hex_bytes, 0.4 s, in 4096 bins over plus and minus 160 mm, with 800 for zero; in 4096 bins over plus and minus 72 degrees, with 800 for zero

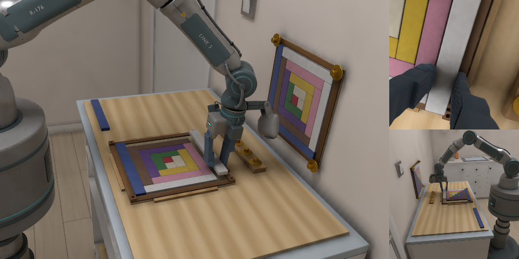R 112 596 900, -9 100 3, 93 7 36, 26. Base. Camera 1446, 3 49 87, 100 -6 0

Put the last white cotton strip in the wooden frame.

7EE7E787D800800800C41800800800
